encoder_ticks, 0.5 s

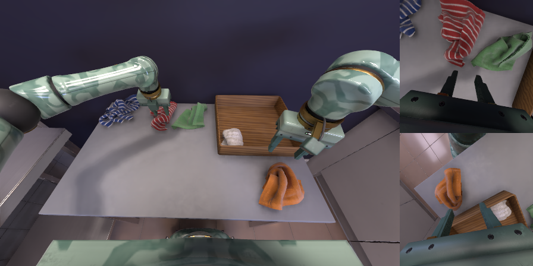R joints 125 61 -112 137 -111 99 -118, 345 -240 1008, -1 0 -100, 35 94 -1, 60. L joints 91 33 -88 89 103 -97 86, 579 167 936, 21 0 -98, -1 -100 0, 40. Torso joints 307. Base. Head 0 52. Camera 153 1 1336, 62 0 -79, 0 -100 0
3465,2747,768,3604,788,3170,708,60,3085,2424,1047,3058,3223,940,3024,40,307,0,0,2048,2048,2640

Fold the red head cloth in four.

3454,2717,783,3602,796,3160,740,60,3079,2462,1060,3030,3236,943,2960,40,309,0,0,2048,2049,2639
